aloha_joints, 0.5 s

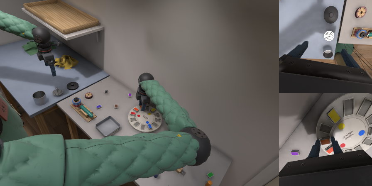R joints 71 19 -95 86 -107 77 -90, 773 68 32, 0 0 -100, -35 -94 0, 36. L joints 73 101 -96 139 -106 73 -139, 398 502 184, 0 0 -100, 0 -100 0, 110. Torso joints 786. Camera 209 -487 853, 51 54 -67, 78 -61 10
[1.277, 1.758, -1.675, 2.434, -1.848, 1.275, -2.426, 1.00, 1.242, 0.323, -1.664, 1.494, -1.875, 1.350, -1.570, 0.33, 0.786]

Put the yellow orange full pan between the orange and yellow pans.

[1.277, 1.759, -1.675, 2.435, -1.848, 1.276, -2.426, 1.00, 1.266, 0.346, -1.663, 1.558, -1.889, 1.374, -1.512, 0.39, 0.787]
